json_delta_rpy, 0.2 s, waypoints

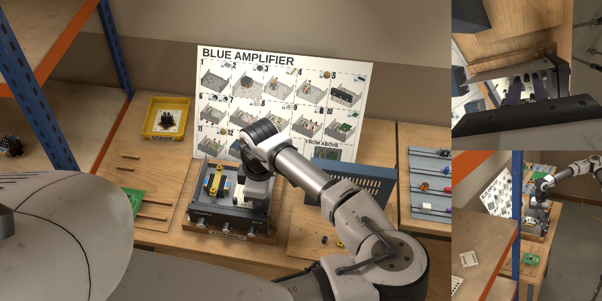R 647 -102 70, 0 0 -100, -100 -1 0, 24. Base. Camera 75 -190 961, 61 17 -77, 21 -98 -4

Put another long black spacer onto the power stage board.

{"arm": {"grip": 0.24}}
